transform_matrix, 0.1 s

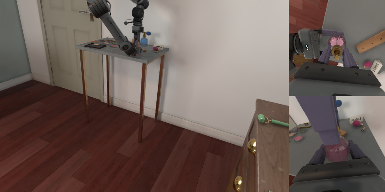R 447 159 837, 24 93 -26, 97 -25 0, 72. L 446 152 898, 0 0 -100, 33 94 0, 40. Base. Camera 397 -1390 1245, 8 88 -46, 100 -6 6
right matrix: 0.062 0.968 0.243 0.447 0.253 -0.250 0.934 0.159 0.965 0.004 -0.261 0.837; gripper: 0.072
left matrix: -0.944 0.330 0.002 0.446 0.330 0.944 -0.002 0.152 -0.003 -0.001 -1.000 0.898; gripper: 0.040
base: 0.000 0.000 0.000

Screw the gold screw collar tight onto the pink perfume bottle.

right matrix: 0.064 0.968 0.242 0.446 0.250 -0.250 0.935 0.159 0.966 0.001 -0.258 0.837; gripper: 0.066
left matrix: -0.994 -0.109 0.003 0.445 -0.109 0.994 -0.001 0.152 -0.003 -0.001 -1.000 0.898
